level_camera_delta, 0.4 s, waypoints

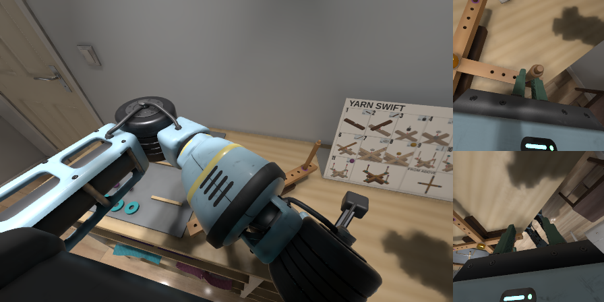R 448 258 91, -21 97 -11, 48 0 -87, 56. L 200 349 96, 53 79 31, 50 0 -87, 13. Base. Head 14 43. Camera 489, 0 68 73, 100 0 0

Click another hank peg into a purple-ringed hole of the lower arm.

R500500500 L499505499500500500488 B500500500 E499499
